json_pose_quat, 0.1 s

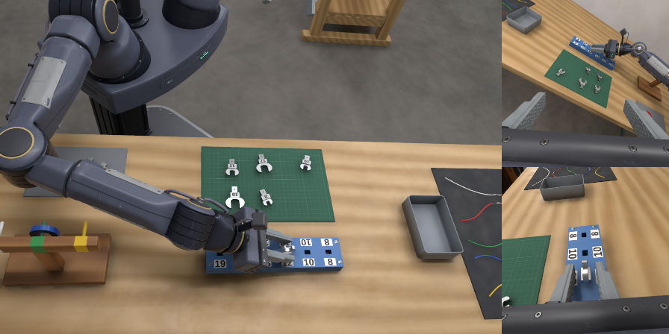R 672 -286 47, 65 54 -53, 64 -77 -1, 29. L 384 85 274, 52 -65 -56, -55 -75 36, 110. Camera 714 -632 806, -23 50 -83, 80 58 13
{"right": {"position": [0.672, -0.286, 0.047], "rotation": [0.167, -0.824, -0.294, -0.454], "gripper": 0.029}, "left": {"position": [0.384, 0.085, 0.274], "rotation": [0.292, 0.861, -0.195, 0.368], "gripper": 0.110}}

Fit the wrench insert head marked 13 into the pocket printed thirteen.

{"right": {"position": [0.675, -0.284, 0.044], "rotation": [0.166, -0.822, -0.294, -0.458]}, "left": {"rotation": [0.292, 0.861, -0.195, 0.369]}}
